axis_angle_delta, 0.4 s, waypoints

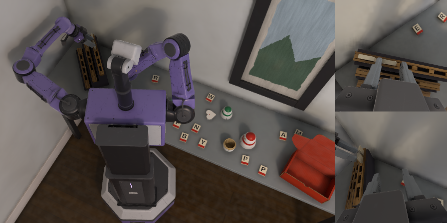R 460 62 228, 85 23 -48, 26 -97 0, 50. L 591 264 172, 19 -52 -84, -94 -35 1, 42. Base. Camera -619 -165 1595, 48 -1 -88, 2 -100 2

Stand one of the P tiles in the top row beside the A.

right position: -0.1 0.0 0.0; rotation: -0.23 -0.95 0.23 0.1
left position: -12.5 -2.7 2.6; rotation: 0.16 0.22 0.96 27.0
base: 0.0 0.0 0.0
